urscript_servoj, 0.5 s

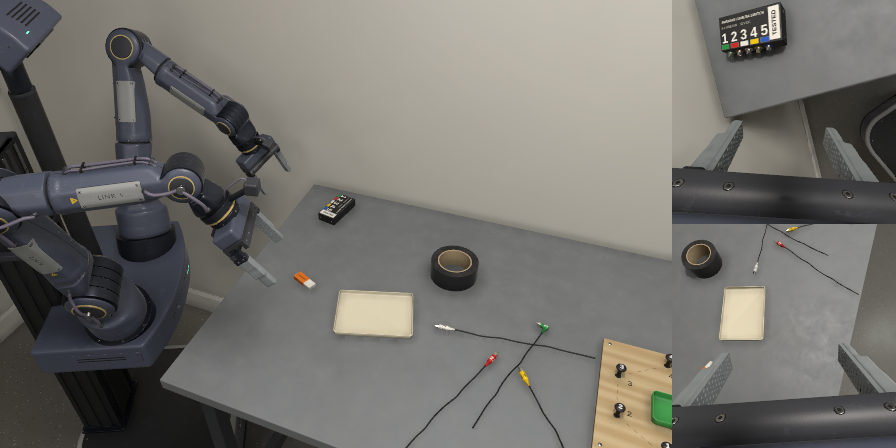R joints 0 -6 6 97 -26 56 12, 464 -296 308, 57 -4 -82, -7 -100 0, 110. L joints 48 7 54 123 -50 41 -12, 424 253 110, 39 6 -92, -67 -66 -33, 83. Torso joints 420. Base. Camera 588 -1107 1030, 0 78 -63, 100 -4 -5
servoj([0.0073, -0.1050, 0.1025, 1.6942, -0.4513, 0.9843, 0.2027]) # right
rq_move(0) # right
servoj([0.8317, 0.1270, 0.9403, 2.1408, -0.8671, 0.7081, -0.2074]) # left
rq_move(63) # left
set_torso([0.420])
set_base([0.000, 0.000, 0.0000])

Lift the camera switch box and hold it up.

servoj([0.0073, -0.1051, 0.1031, 1.6948, -0.4515, 0.9843, 0.2053]) # right
servoj([0.5295, 0.4506, 0.9400, 1.9802, -1.2023, 1.1174, -0.6087]) # left
